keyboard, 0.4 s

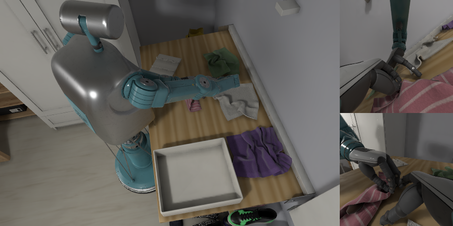R 69 1112 869, -64 75 -19, -33 -4 94, 91, tips 15 -6 124, 21 100 126, 4 100 126. L 48 1092 869, 46 88 11, -83 47 -31, 0, tips 16 -44 123, 21 -57 125, 4 -55 124. Base. Camera 1915, -9 84 54, 99 11 0

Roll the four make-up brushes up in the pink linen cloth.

R> x1 L> f4 j2
